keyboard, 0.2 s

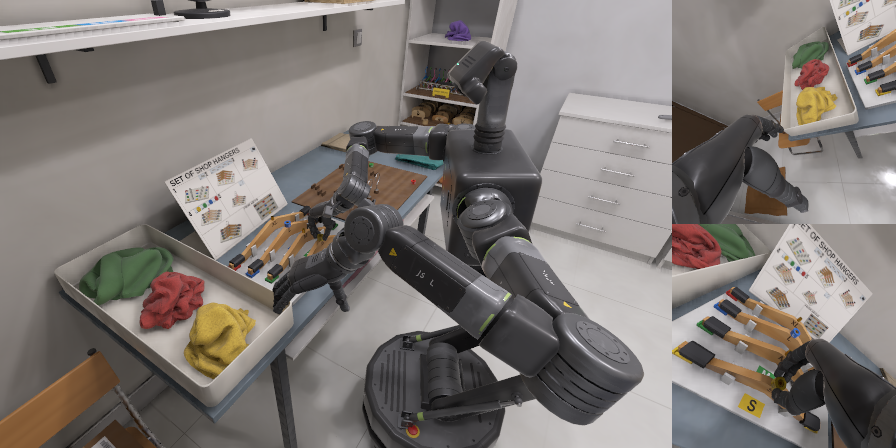R -51 691 941, -3 100 2, -83 -4 56, 14, tips 15 30 125, 24 59 126, 6 59 126, -10 42 56, -22 42 51. L -42 512 482, 0 100 0, 99 0 -17, 96, tips 15 12 123, 21 -106 124, 4 -106 125, -13 -107 122, -28 -104 102. Base. Camera 806, 0 57 82, 100 0 0

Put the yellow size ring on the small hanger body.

R> z3 thumb 0 -3 0 index -1 3 0 middle 0 2 0
